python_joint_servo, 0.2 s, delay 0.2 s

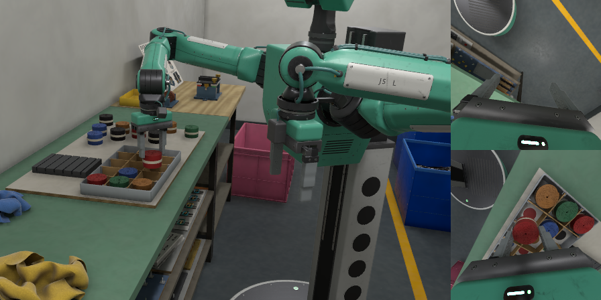R joints 100 39 -103 116 -85 81 -31, 498 -132 117, -1 0 -100, 95 30 -1, 56. L joints 32 108 -16 126 112 -94 30, 357 467 267, 0 0 -100, 0 100 0, 110. Torso joints 572. Base. Camera 725 1153 594, -32 -89 -34, -95 32 5
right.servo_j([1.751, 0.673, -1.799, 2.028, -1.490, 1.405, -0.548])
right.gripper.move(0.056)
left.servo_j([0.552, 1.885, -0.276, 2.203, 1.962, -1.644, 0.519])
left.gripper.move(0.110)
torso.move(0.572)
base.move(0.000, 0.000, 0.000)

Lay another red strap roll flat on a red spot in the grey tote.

right.servo_j([1.741, 0.622, -1.813, 1.987, -1.500, 1.380, -0.538])
right.gripper.move(0.046)
left.servo_j([0.555, 1.885, -0.280, 2.204, 1.962, -1.643, 0.519])
